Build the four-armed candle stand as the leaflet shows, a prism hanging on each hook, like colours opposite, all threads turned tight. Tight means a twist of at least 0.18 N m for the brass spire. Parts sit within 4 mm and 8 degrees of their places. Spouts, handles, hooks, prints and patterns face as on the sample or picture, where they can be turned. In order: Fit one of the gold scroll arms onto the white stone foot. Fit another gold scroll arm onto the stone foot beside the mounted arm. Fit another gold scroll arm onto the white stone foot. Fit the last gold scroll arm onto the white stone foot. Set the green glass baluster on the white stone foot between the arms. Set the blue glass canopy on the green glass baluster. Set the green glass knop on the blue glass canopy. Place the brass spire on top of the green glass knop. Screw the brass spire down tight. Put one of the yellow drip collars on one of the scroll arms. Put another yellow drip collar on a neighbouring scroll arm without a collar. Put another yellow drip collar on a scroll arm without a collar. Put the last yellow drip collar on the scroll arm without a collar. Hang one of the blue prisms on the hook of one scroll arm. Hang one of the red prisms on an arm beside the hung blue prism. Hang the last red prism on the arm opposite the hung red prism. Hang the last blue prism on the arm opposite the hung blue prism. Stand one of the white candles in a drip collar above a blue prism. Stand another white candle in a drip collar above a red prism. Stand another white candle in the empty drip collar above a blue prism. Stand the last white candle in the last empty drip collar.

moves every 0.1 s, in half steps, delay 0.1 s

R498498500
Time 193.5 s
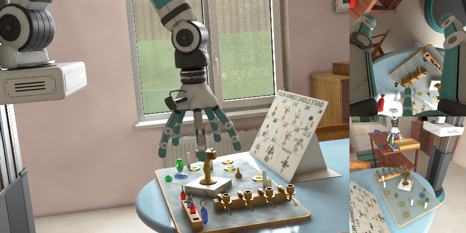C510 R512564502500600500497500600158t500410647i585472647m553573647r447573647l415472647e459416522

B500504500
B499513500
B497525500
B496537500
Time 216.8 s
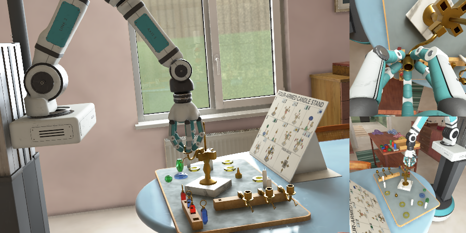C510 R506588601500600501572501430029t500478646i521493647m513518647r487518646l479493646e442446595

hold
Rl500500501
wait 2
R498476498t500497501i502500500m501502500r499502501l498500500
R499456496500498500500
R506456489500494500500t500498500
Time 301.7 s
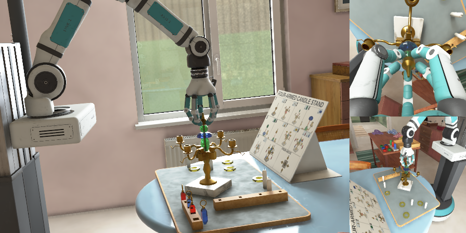C510 R522572622500600500526500403032t500477646i524492647m514519646r486520646l477493646e443447603

R498498498500396500500t500499500
R498498498500396500500t500499500
R498498498500394500500t500500501
R499498496500394500500
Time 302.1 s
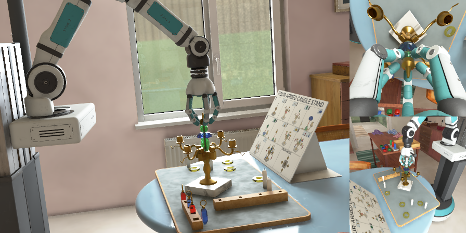C510 R522572623500600500587500451033t500475646i524492647m514520646r486520646l477493646e443447603

R499498496500396500500
R498498498500396500500
R498498498500396500500
R498498498500396500500
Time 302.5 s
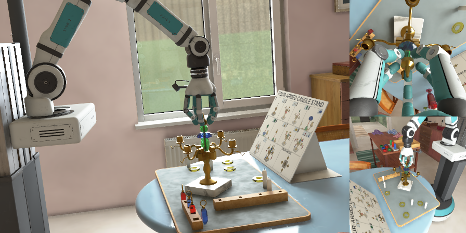C510 R522572622500600500596500528033t500476647i524492647m514520646r486520646l477493646e443447603

R498498498500396500500
R498498498500396500500
R498498498500396500500
R498500498500396500500
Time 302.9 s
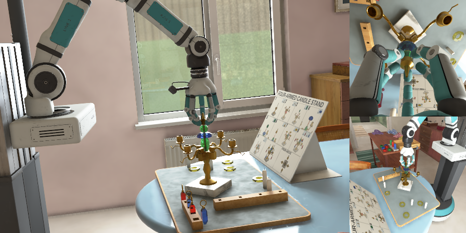C510 R522572622500600500556500583033t500476647i524492647m514520646r486520646l477493646e443447603

R498500498500396500500
R498498498500396500500
R497496496500396500500
R499498496500396500500
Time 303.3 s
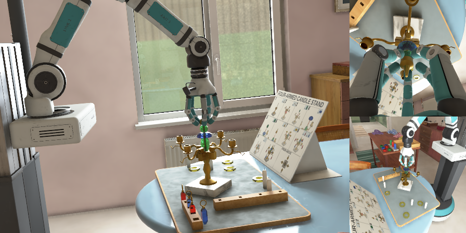C510 R522572622500600500471500596033t500476647i524492647m514520646r486520646l477493646e443447603

R500498498500396500500
R498498498500396500500
R498498498500396500500
R498498498500396500500
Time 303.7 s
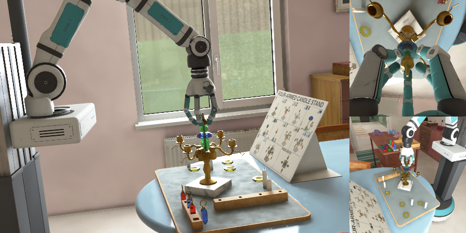C510 R522572622499600500412500547033t500476647i524492647m514520646r486520646l477493646e443447603

R498498498502396500500
R498498498502422500500
R500498498500466498500
R500498498500492498500
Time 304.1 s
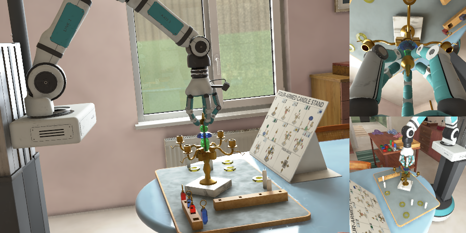C510 R522572622500600500400500494033t500476647i524492647m514520646r486520646l477493646e443447603

hold
Ri499501499
Rt500504499i496502499m498497500r501497500l503501500
R497498496500502500500t500505500i495502500m498496500r502497500l504501500
Rt500505500m498496500r502497500l504501500
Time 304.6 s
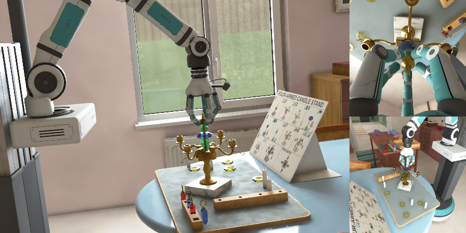C510 R522572622500600500400500494031t500477646i522493646m514519646r486519646l477493646e443447603

R498498498500504500500t500504500i496501500m497496500r503497500l505501500
R498498498500510500500t500499500i495502500m497496500r503497500l504501500
R498498498500516500500t500499500i499500500m498498500r503496500l505501500
R498500498502540500500t500501500i498501499r500499500l501500500
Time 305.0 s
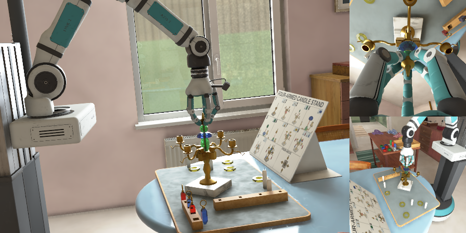C510 R522572622500600500400500500023t500480647i519494648m511515647r489516647l482494647e443447603

R498500498502576500500t500506497i492503495m495495496r503495496l507502496
R498500498500582500500t500509496i487505493m492491494r506492494l511504494
R498500498500560500500t500510495i486505492m491489492r507490493l513504492
R498498498500542500500t500511495i485505492m491488492r508489493l514505492
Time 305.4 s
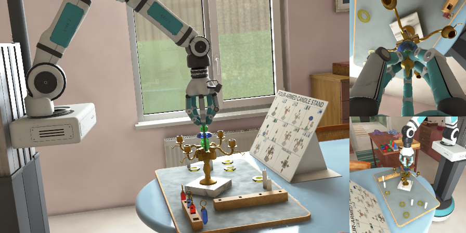C510 R522572622500600500412500547020t500481646i518494647m511514646r490515646l483495647e443447603

R498498498500536500500t500509496i487505493m492489493r507490494l513504493
R498500498500534500500t500507497i489504495m493491495r505492496l510503495
R498500498500534500500
R496500499500542500500t500508496i488504494m492491494r506492495l511503494
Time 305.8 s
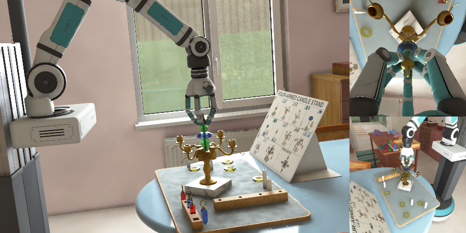C510 R522572622500600500428500569020t500481647i518494647m511514647r490514646l483495646e443447603

R496502499500568500500t500509495i487505493m492490493r507491494l512504493
R498502498500586500500t500511495i485505492m491488492r508489493l514505492
R498502498502570500500t500511494i485505491l515505491
R496502499502548500500
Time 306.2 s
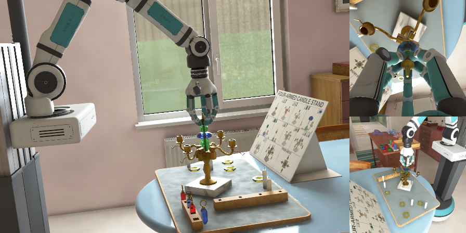C510 R522572622500600500465500594020t500482646i517494647m511514646r490514646l483495646e443447603

R496502499500536500500m490488492
R496504499500534502500
R496504499500534502500
R496504499500534500500
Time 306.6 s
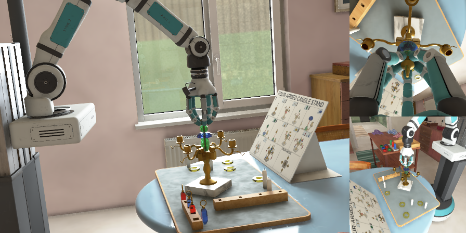C510 R522572622500600500500500600019t500482646i517494646m510514646r490514646l483495646e443447603

R496504499500554500500
R496504499500584500500
R496504499500600500500l514505492
R496504499500604500500
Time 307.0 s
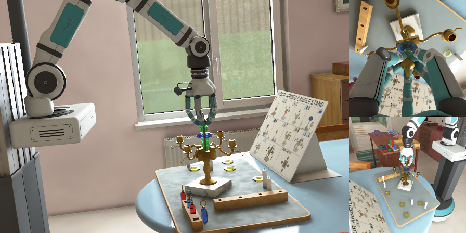C510 R522572622500600500548500588019t500482646i517494646m510514646r490514646l483495646e443447603

R496504499502604500500
R496504499502604500500
R496504499500604502500
R496504499500604502500
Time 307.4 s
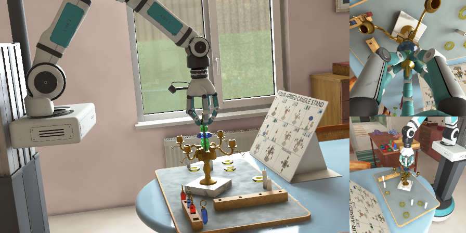C510 R522572622501600500593499537020t500482646i517494646m510514646r489514646l483495646e443447603

R496504499500606500500
R496504499500606500500
R496504499500604500500
R496504499502604500500
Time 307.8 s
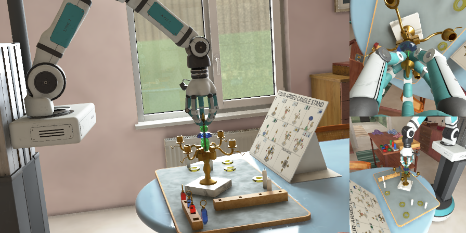C510 R522572622500600499592500460020t500482646i517495646m510514646r490515646l483495646e443447603

R496504499502604500500
R496504499500604500500
R496504499500604500500
R496504499500604500500
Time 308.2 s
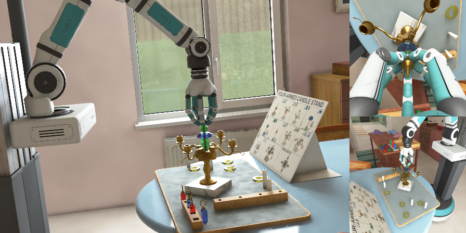C510 R522572622500600499527499404020t500482646i517495646m510514646r490515646l483495646e443447603

R496504499502606500500t499510495i486504493m491487491l514505492
R496504499502606500500
R498504498500604500500
R498504498500604502500
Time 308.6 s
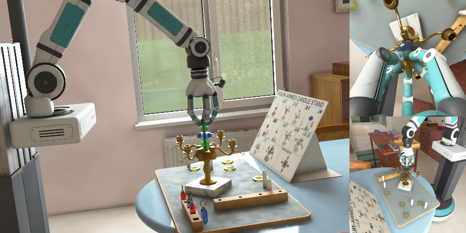C510 R522572622500600500450500413020t500482646i517494646m511514646r490515646l483495646e443447603

R498504498500604500500
R498504498500574500500
R498504498502530500500
hold
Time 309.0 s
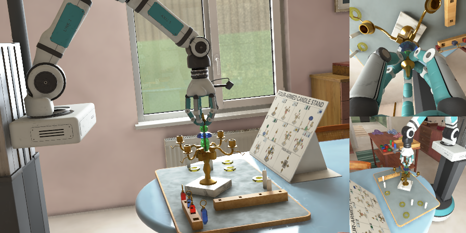C510 R522572622500600500410500457020t500482646i517494647m511514646r490515646l483495646e444447603

R498504498500500500500
Rm489488491r508489492
hold
Rt499510495i487504493m490489492r507490493l512504493
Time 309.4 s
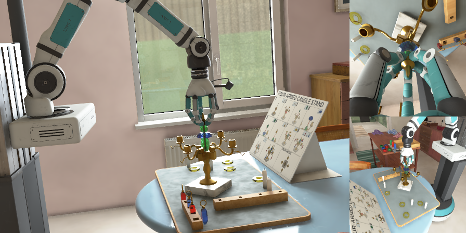C510 R522572622500600500408500460020t500482646i517494647m511514646r490515646l483495646e444447603

R496502499t500504498i494502497m496495497r503495498l506502497
R496500499500498500500t500499500i500499500m501500500r500500501l500500501
R498498498500496500500l499500500
Ri501500500m500501500r500501500
R498500498500490500500t500500499r499501499l499500499
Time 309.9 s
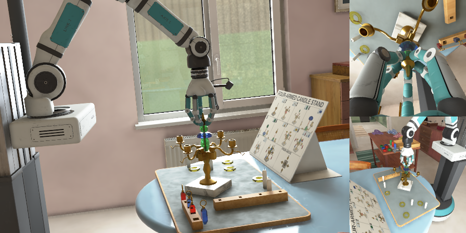C510 R522572622500600500409500459023t500480646i519494647m512515647r489516647l482495647e443447603

R498498498500480500500t500498499i501500499m501501499r499502499l498500499
R498498498500454500500t500496500i503498500m502503500r497504500l496499500
R498498498502420500500i504498499r498502500
R498498498502400500500i503498500r499501500
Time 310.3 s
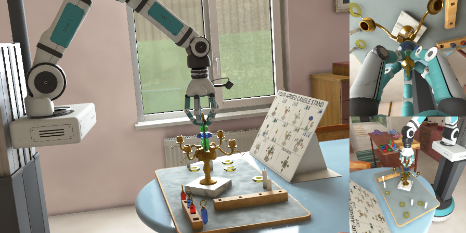C510 R522572622500600500423499436028t500477646i521493647m513517646r488518646l479494646e443447603

R497498496500396500500m501502500r499501500
R497498496500396500500l499499500
R498498498500396500500r499501501
R500498498500396500500t500499500
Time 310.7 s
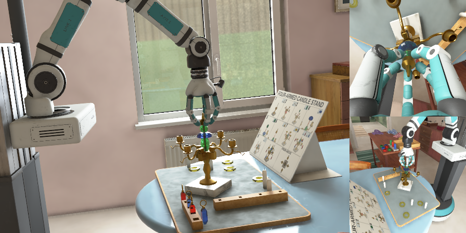C510 R522572622500600500481500402031t500476646i523492646m514519647r487519646l478493646e443447603

R500498498500396500500
R498498498500396500500
R498498498500396500500
R498498498500396500500
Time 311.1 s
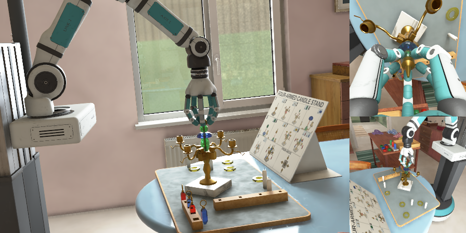C510 R522572622500600499557500417033t500475646i523492646m514520647r486520647l477493646e443447603

R498498498500396500500
R498498498500394500500
R497498496500394500500
R497498496500396500500
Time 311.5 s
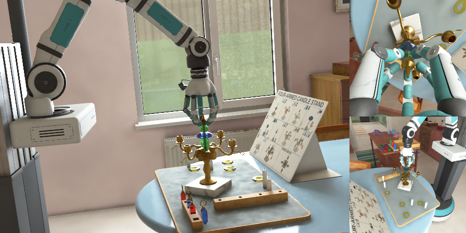C510 R522572622500600499600500493033t500475646i523492646m514520647r486520647l477493646e443447603

R500498498500396500500
R500498498500396500500
R498498498500396500500
R498498498500396500500
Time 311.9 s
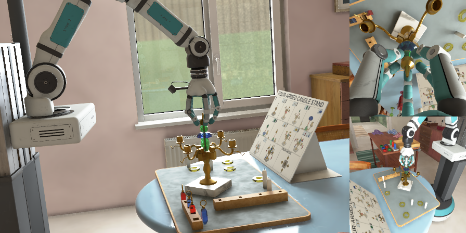C510 R522572622501600500581500558033t500475646i523492646m514520647r486520647l477493646e443447603

R498498498500396500500
R498498498500396500500
R498498498500396500500
R498498498500396500500
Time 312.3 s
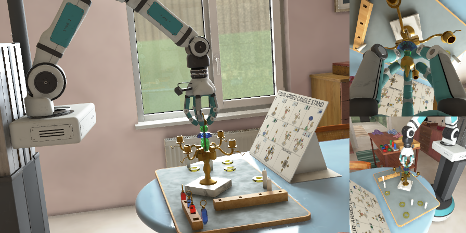C510 R522572622500600500516500599033t500475646i523492646m514520647r486520647l477493646e443447603

R498498498500396500500
R497498496500396500500
R497498496500394500500
R500498498500394500500
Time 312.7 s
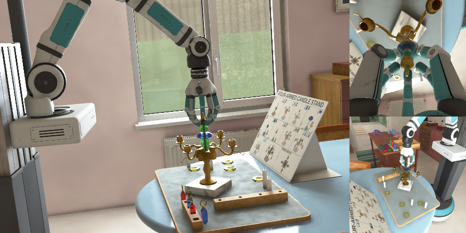C510 R522572622500600500433500575033t500475646i523492646m514520647r486520647l477493646e443447603

R500498498500396498500
R498498498500396498500
R498498498500412500500
R498498498500452500500
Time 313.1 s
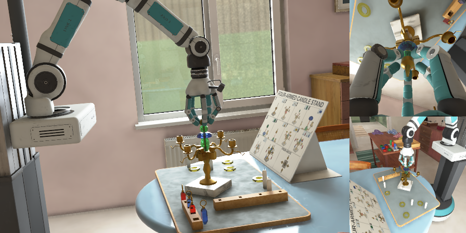C510 R522572622500600500400500506033t500475646i523492646m514520647r486520647l477493646e443447603

hold
hold
Ri499501500m499499500r501499500
R498500498502502500500t500504500i496502500m497496500r503496500l504501500
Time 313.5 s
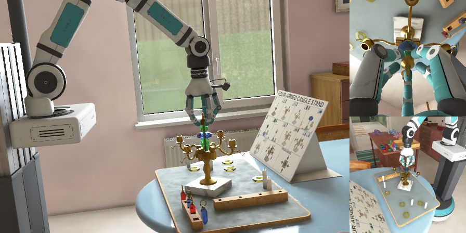C510 R522572622500600500400500493033t500475646i523492647m514520647r486520647l477493646e443447603

R498500498502504500500r503495500
R497498496500506500500t500504500i495502500m497496500r503495500l504501500
R498498498500512500500t500504500i495502500m497496500r503495500l504501500
R498498498500518500500t500504500i495502500m497496500r503495500l504501500
